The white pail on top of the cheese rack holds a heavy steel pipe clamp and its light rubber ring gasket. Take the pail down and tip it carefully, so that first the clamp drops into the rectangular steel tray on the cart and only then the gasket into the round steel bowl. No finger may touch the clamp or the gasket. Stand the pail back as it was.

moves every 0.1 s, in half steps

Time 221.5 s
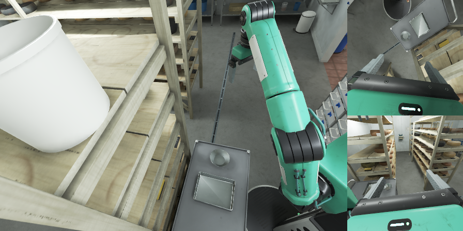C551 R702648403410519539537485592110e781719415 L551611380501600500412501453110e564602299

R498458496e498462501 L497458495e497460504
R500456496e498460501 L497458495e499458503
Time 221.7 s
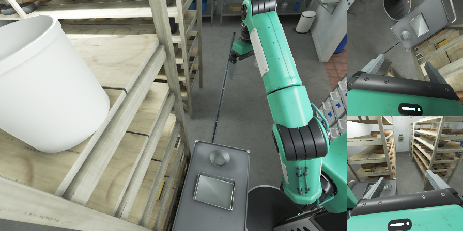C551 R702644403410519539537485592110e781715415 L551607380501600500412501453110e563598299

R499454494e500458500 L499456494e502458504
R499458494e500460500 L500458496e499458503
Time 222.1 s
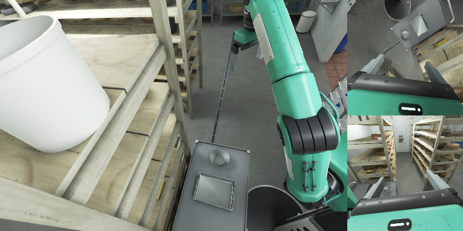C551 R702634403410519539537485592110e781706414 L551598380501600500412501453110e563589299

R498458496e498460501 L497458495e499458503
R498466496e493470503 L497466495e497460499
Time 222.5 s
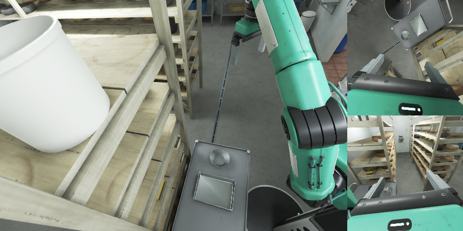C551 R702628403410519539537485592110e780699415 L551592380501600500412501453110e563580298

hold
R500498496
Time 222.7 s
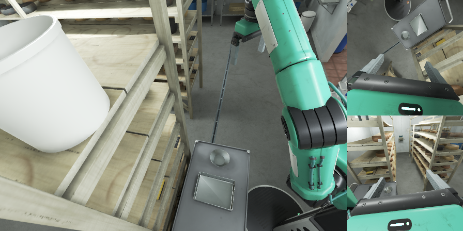C551 R701628403410519539537485592110e780699415 L551592380501600500412501453110e563580298

hold
hold
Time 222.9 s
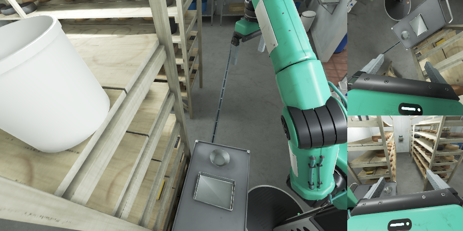C551 R702628403410519539537485592110e780699415 L551592380501600500412501453110e563580298

L491500504507494501500e486506502
L481504516512488503500e472512502
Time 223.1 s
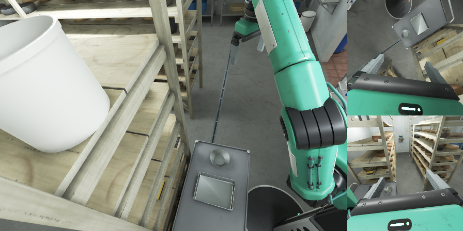C551 R702628403410519539537485592110e780699415 L550592381500600503413501450110e562580298

L466502518517484503500e463514497
L456496514521480503500e462516489
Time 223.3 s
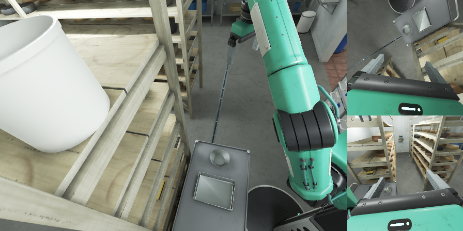C551 R702628403410519539537485592110e780699415 L546592384498600509417504445110e558582298

L448488507525476506500e458518482
L446482499527474505500e455522479
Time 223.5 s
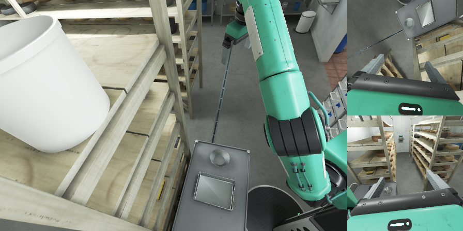C551 R701628404410519539537485592110e780699415 L541591385495598518422507438110e554584296

L446478492527472505500e454524477
L444476489527472505500e455526479
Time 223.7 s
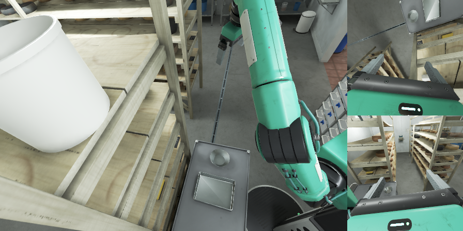C551 R702628403410519539537485592110e780699415 L535589384491596527429512431110e549586293

L443472487528472507500e457528478
L442470485526472508500e459528479
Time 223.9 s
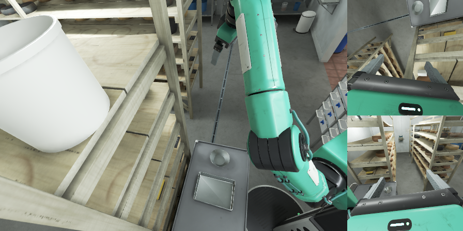C551 R702628403410519539537485592110e780699415 L529586383485593535436518425110e544589290

R498498496 L442466481525472506500e461526483
L443466478527472505500e464526484
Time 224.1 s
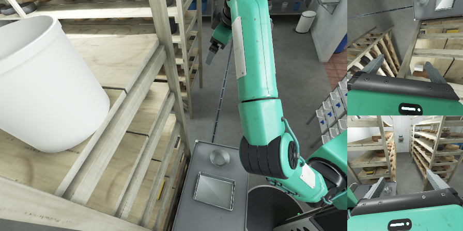C551 R701628403410519539537485592110e780699415 L523582382479589541444524421110e540592288

L444466475527472505500e464528484
L446464475525472506500e466528489
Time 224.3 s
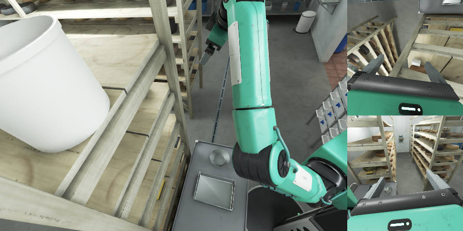C551 R701628403410519539537485592110e780699415 L517579379473584547452530418110e536595286

L445462473525472506500e473524489
L445462473527472505500e478522486
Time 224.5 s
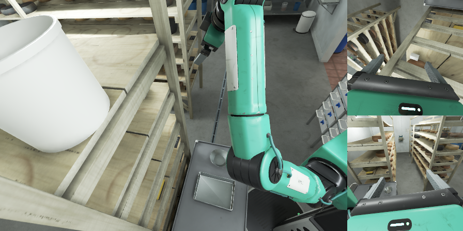C551 R701628403410519539537485592110e780699415 L511575377466579551460537416110e533598285

L446460470527472505500e480518485
L448460469527472505500e486514484
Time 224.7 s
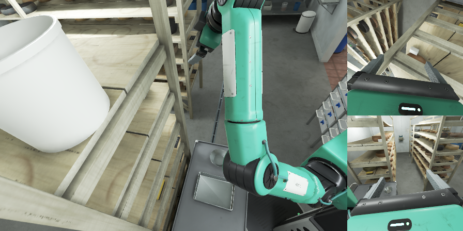C551 R701628403410519539537485592110e780699415 L505571374459573555468545416110e531600283

L450460468527472505500e485516487
L451460466527474505500e485516492
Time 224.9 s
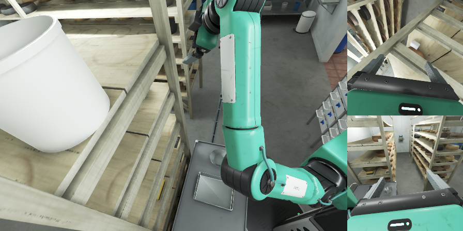C551 R701628403410519539537485592110e780699415 L499567371452567557476553418110e530601281

L453458465527474505500e484518494
L453458465527472505500e480520500
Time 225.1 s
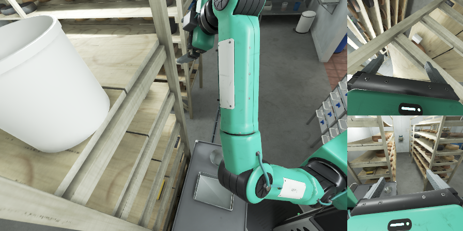C551 R701628403410519539537485592110e780699415 L494562367446560558483560422110e528603280

L454458462527472505500e482518500
L453460460527474505500e484518499
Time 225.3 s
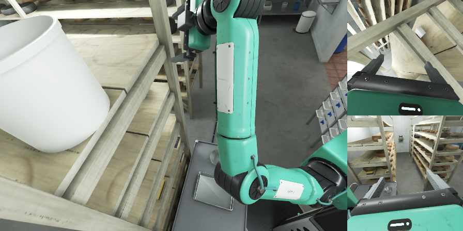C551 R701628403410519539537485592110e780699415 L489558363439553558490567427110e526605280

L454460458527474505500e486518498
L457460456527474505500e487516500
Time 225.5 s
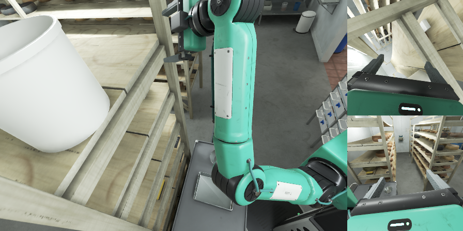C551 R701628403410519539537485592110e780699415 L484554359432547557495574433110e525607280

L457462452529472504500e488516499
L457464450529472504500e491514495
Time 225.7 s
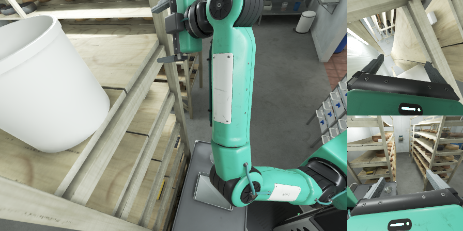C551 R701628403410519539537485592110e780699415 L479550354426540554501581441110e523609280

L457464447527472505500e489514496
L458464443527474505500e489512496
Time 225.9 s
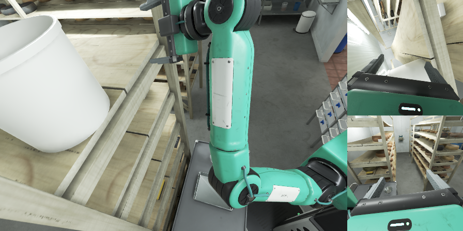C551 R701628403410519539537485592110e780699415 L474547349420534550505586449110e522610279

L457468441527474505500e489514494
L457472436527472505500e488516499
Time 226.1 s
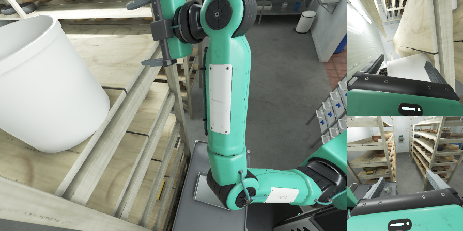C551 R701628403410519539537485592110e780699415 L469543343415527545508591459110e521611278

L458474434527472505500e489514496
L457476432527472505500
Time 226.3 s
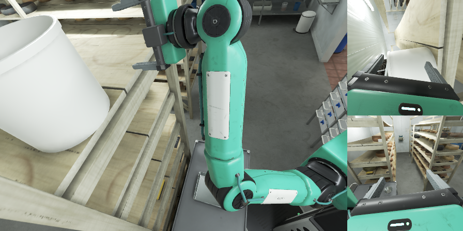C551 R701628403410519539537485592110e780699415 L465541336410522538510595469110e520613278

L457476427527472505500
L458480425526472503500
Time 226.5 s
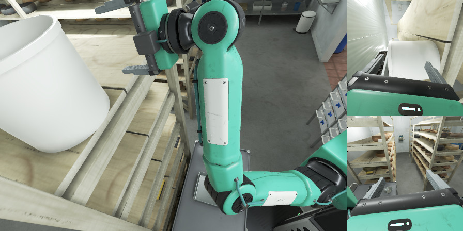C551 R701628403410519539537485592110e780699415 L460539328406517530511597479110e519614276

L461484426526474503500
L463488431521478503500
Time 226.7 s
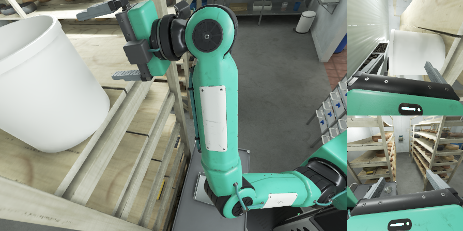C551 R701628403410519539537485592110e780699415 L455537321404514523512599490110e519615275

L471492443517482503500
L480494458512486503500
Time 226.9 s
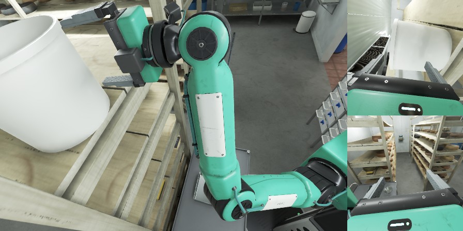C551 R701628403410519539537485592110e780699415 L452537315402512518511599496110e519616273

L491496476507492501500
L498498490
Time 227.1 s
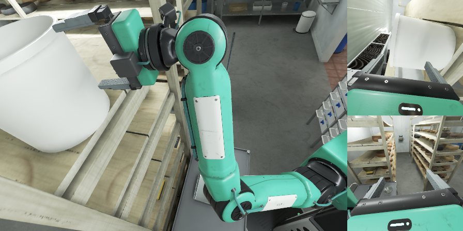C551 R701628403410519539537485592110e780699415 L451537313402511516511599498110e519616273

hold
hold
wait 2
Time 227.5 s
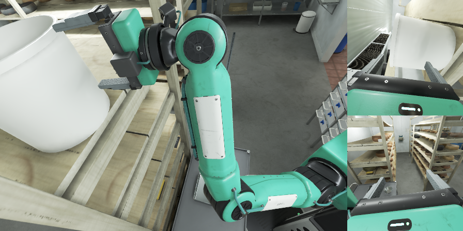C551 R701628403410519539537485592110e780699415 L451537314402511516511599498110e519616273

L505498496
L504498494
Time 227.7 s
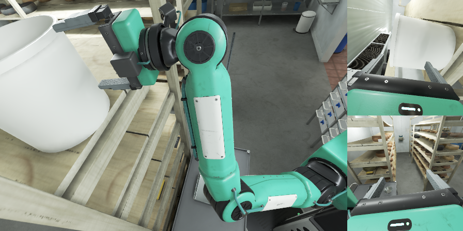C551 R701628403410519539537485592110e780699415 L451537313402511516511599498110e519616273

L504496494
hold
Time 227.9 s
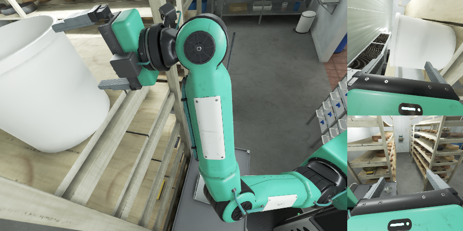C551 R701628403410519539537485592110e780699415 L451536313402511516511599498110e519616273

hold
hold
L486494509499500494500
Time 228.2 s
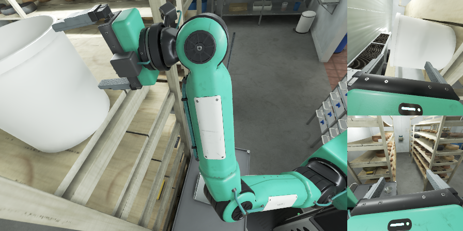C551 R701628403410519539537485592110e780699415 L451536313402511516511599498110e519616273

L468492517498502486500
L452496520496502482500
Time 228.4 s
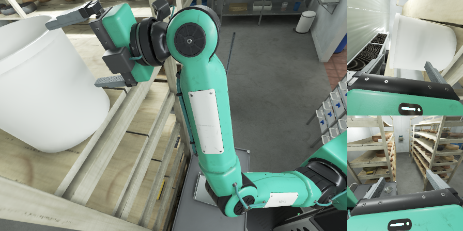C551 R701628403410519539537485592110e780699415 L448536315403516516516599497110e521612277

L448502516495500480500
L457506507496500482500
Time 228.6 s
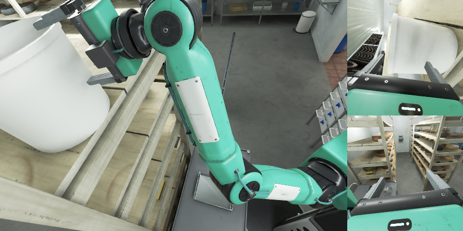C551 R701628403410519539537485592110e780699415 L442536317404524516524597495110e524607283

L472510502497500484500
L481512498498500486500
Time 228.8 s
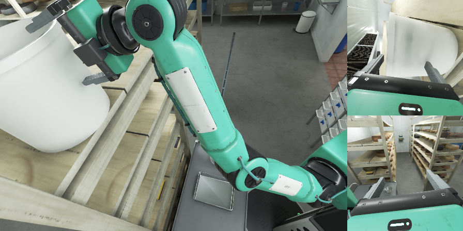C551 R701628403410519539537485592110e780699415 L438537318406530516530595494110e528602288

L486514498499500487500
L490512498499500489500
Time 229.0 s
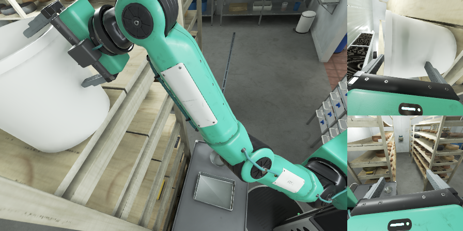C551 R701628403410519539537485592110e780699415 L436539318408535516534594493110e531599292

L497510499498500492497
L507506497
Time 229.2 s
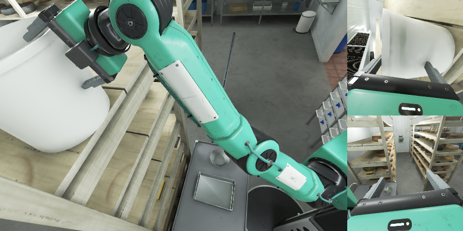C551 R701628403410519539537485592110e780699415 L436540318409538516537593493107e534597294

L516504492499498498475
L525494488
